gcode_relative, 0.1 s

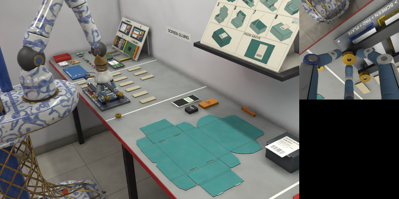R 371 28 66, 1 0 -100, 89 45 1, 36, tips 0 -26 147, 23 13 146, -23 13 147. Base. Camera -121 -1381 808, 41 78 -47, 86 -50 -7

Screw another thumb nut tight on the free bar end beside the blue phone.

G91 G1 X0.1 Y0.3 Z0.5 A0.0 B-0.1 C12.3 S36.1
